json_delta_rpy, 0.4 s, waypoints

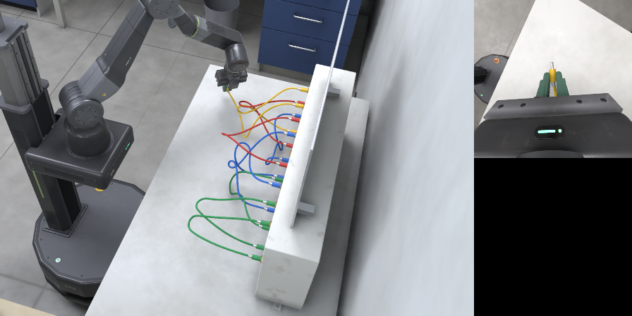R 446 401 860, -20 31 -93, 83 56 0, 12. Base. Camera 805 -1040 2190, -13 64 -76, 96 27 6

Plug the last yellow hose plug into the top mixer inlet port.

{"arm": {"position": {"x": 16.2, "y": -57.8, "z": 70.0}, "rotation": {"roll": 0.7, "pitch": 0.5, "yaw": -24.5}, "grip": 0.00}, "base": {"forward": 0.6, "left": 0.0, "turn_left": 0.0}}
